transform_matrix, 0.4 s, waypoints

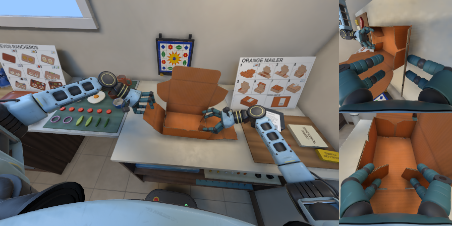R 495 -132 58, 4 86 -50, 100 1 9, 87, tips 20 -51 130, 19 52 130, -19 42 131, -19 -41 131. L 481 150 139, 4 -74 -67, -4 67 -74, 40, tips 19 28 112, 19 -28 113, -19 -29 113, -19 28 113. Base. Head 8 52. Camera 125 12 579, 61 8 -79, 14 -99 0
right matrix: -0.084 0.996 0.036 0.495 0.506 0.011 0.863 -0.132 0.859 0.090 -0.504 0.058; gripper: 0.087; thumb: 0.020 -0.051 0.130; index: 0.019 0.052 0.130; middle: -0.019 0.042 0.131; ring: -0.019 -0.041 0.131
left matrix: -0.999 -0.036 0.037 0.481 -0.052 0.668 -0.743 0.150 0.001 -0.744 -0.669 0.139; gripper: 0.040; thumb: 0.019 0.028 0.112; index: 0.019 -0.028 0.113; middle: -0.019 -0.029 0.113; ring: -0.019 0.028 0.113
base: 0.000 0.000 0.000
head: 0.140 0.907

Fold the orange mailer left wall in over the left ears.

right matrix: -0.097 0.994 0.041 0.496 0.500 0.013 0.866 -0.133 0.861 0.104 -0.498 0.052; gripper: 0.074; thumb: 0.019 -0.050 0.131; index: 0.019 0.050 0.131; middle: -0.019 0.050 0.131; ring: -0.019 -0.050 0.131
left matrix: -0.999 -0.030 0.041 0.485 -0.050 0.537 -0.842 0.083 0.003 -0.843 -0.537 0.164; thumb: 0.019 0.029 0.113; middle: -0.019 -0.028 0.112; ring: -0.019 0.029 0.113
head: 0.137 0.908
